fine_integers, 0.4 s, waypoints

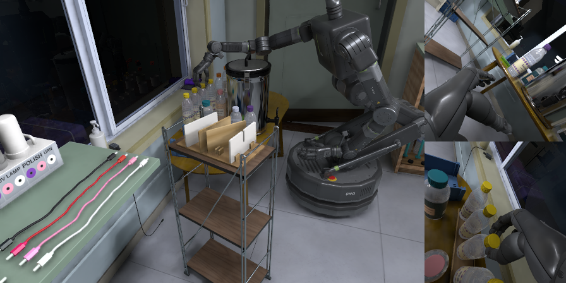R 744 -235 672, 0 0 -100, 89 46 0, 26, tips 15 24 125, 24 65 126, 7 66 125, -10 40 66, -21 39 60. L 220 108 419, 75 -66 0, -66 -75 0, 96, tips 15 10 124, 21 -104 125, 4 -104 125, -13 -104 122, -28 -103 103. Base. Camera 696 1460 1278, 1 -86 -51, -100 3 -6
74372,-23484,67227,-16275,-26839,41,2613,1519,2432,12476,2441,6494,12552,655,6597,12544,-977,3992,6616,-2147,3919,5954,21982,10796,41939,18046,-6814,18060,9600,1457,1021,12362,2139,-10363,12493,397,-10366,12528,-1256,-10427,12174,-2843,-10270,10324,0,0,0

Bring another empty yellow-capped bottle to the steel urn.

74366,-23501,68002,-16282,-26849,33,790,1851,5752,11196,2190,4999,11994,574,5016,11874,-972,4025,6098,-2038,4022,5535,22003,10793,41930,18031,-6818,18079,9600,1441,991,12373,2131,-10370,12524,397,-10412,12524,-1254,-10468,12173,-2813,-10256,10329,-25,-3,-3
